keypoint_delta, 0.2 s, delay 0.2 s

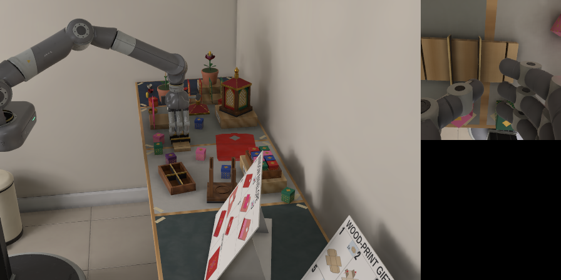R -140 1000 2102, 0 100 -4, 19 -4 -98, 16, tips 0 -21 175, 30 18 178, 0 18 178, -30 19 178. Base. Camera 1087, 0 45 89, 100 0 0

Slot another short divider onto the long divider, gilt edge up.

R500514514499500506501500497t500500500i500500500m500500500r500500500
